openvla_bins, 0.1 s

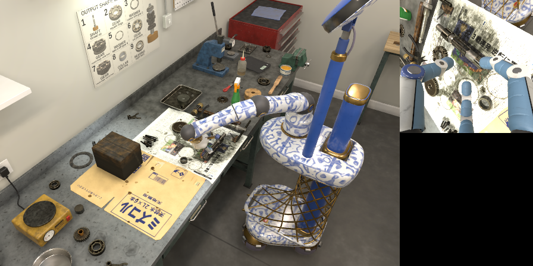R 35 57 1638, 33 23 91, -42 91 -8, 46, tips 0 -31 147, 27 16 147, -27 16 147. Base. Camera 1248, 1 -75 -66

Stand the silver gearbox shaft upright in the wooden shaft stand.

127 131 132 128 128 128 83 128 128 128 128 128 128 128 128 128 128 128 128
